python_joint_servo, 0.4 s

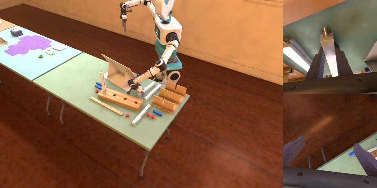R joints -27 123 31 97 -62 87 -158, 429 -401 364, 0 0 -100, 0 100 0, 128. L joints 63 51 -95 56 114 -86 -143, 379 371 18, -45 -36 -82, 63 -77 0, 25. Torso joints 398. Base. Camera 694 1839 1334, -15 -73 -66, -98 20 1
right.servo_j([-0.469, 2.140, 0.540, 1.691, -1.075, 1.513, -2.755])
right.gripper.move(0.128)
left.servo_j([1.097, 0.891, -1.655, 0.976, 1.991, -1.500, -2.489])
left.gripper.move(0.025)
torso.move(0.398)
base.move(0.000, 0.000, 0.000)

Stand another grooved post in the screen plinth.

left.servo_j([1.177, 0.966, -1.638, 1.131, 1.935, -1.511, -2.366])
left.gripper.move(0.000)
